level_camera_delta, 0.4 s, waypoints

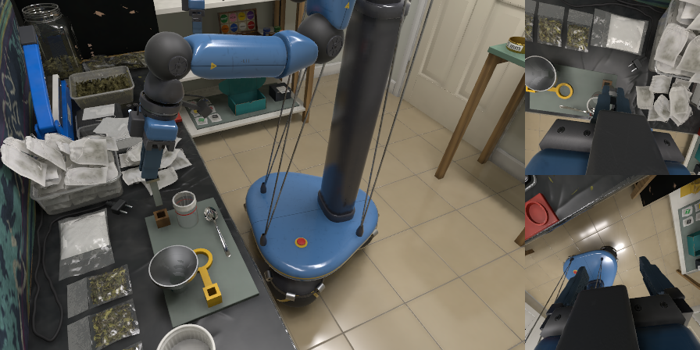R -220 432 1205, -9 100 -1, -17 0 99, 94. L -217 440 512, -31 94 -14, -41 0 91, 13. Base. Camera 595, 0 66 75, 100 -1 0

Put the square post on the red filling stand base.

R500500501 L487466576500500500487 B500500500
